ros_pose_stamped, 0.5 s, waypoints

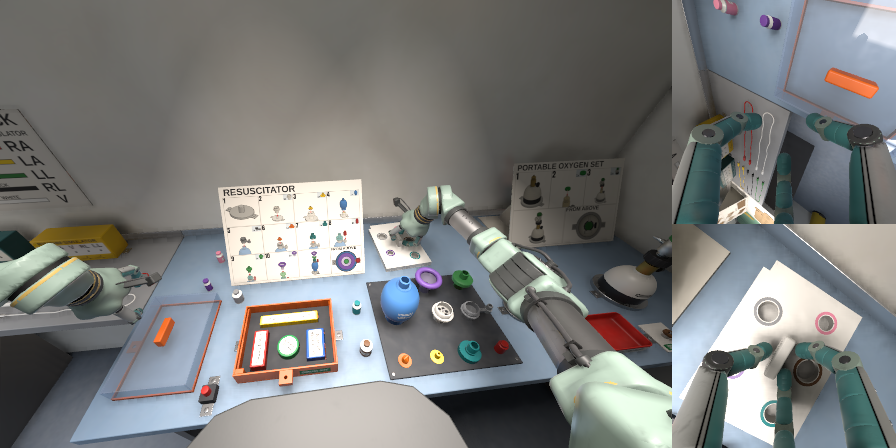R 706 -315 40, 39 16 -90, 14 -98 -12, 31, tips 0 -24 147, 20 12 147, -20 12 147. L 474 418 144, 45 22 -87, -60 -64 -47, 57, tips 0 37 147, 32 -18 147, -32 -18 146. Base. Camera 111 -10 616, 77 -10 -63, -12 -99 0
right_pose: {position: {x: 0.7062, y: -0.3149, z: 0.0400}, orientation: {x: -0.974, y: -0.055, z: -0.206, w: 0.073}}
right_gripper: {position: 0.0309}
right_thumb: {thumb_x: 0.0000, thumb_y: -0.0237, thumb_z: 0.1468}
right_index: {index_x: 0.0200, index_y: 0.0119, index_z: 0.1468}
right_middle: {middle_x: -0.0200, middle_y: 0.0120, middle_z: 0.1468}
left_pose: {position: {x: 0.4736, y: 0.4183, z: 0.1438}, orientation: {x: -0.891, y: 0.375, z: -0.170, w: 0.193}}
left_gripper: {position: 0.0572}
left_thumb: {thumb_x: 0.0000, thumb_y: 0.0368, thumb_z: 0.1467}
left_index: {index_x: 0.0317, index_y: -0.0183, index_z: 0.1466}
left_middle: {middle_x: -0.0316, middle_y: -0.0181, middle_z: 0.1461}
base: {forward: 0.0000, left: 0.0000, turn_left: 0.000}

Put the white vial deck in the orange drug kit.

right_pose: {position: {x: 0.7059, y: -0.3146, z: 0.0383}, orientation: {x: -0.975, y: -0.050, z: -0.206, w: 0.072}}
right_gripper: {position: 0.0142}
right_thumb: {thumb_x: 0.0000, thumb_y: -0.0142, thumb_z: 0.1469}
right_index: {index_x: 0.0125, index_y: 0.0071, index_z: 0.1469}
right_middle: {middle_x: -0.0125, middle_y: 0.0071, middle_z: 0.1469}
left_pose: {position: {x: 0.4737, y: 0.4182, z: 0.1438}, orientation: {x: -0.891, y: 0.375, z: -0.171, w: 0.193}}
left_gripper: {position: 0.0576}
left_thumb: {thumb_x: 0.0000, thumb_y: 0.0367, thumb_z: 0.1467}
left_index: {index_x: 0.0320, index_y: -0.0178, index_z: 0.1465}
left_middle: {middle_x: -0.0314, middle_y: -0.0184, middle_z: 0.1460}
base: {forward: 0.0001, left: -0.0002, turn_left: 0.000}
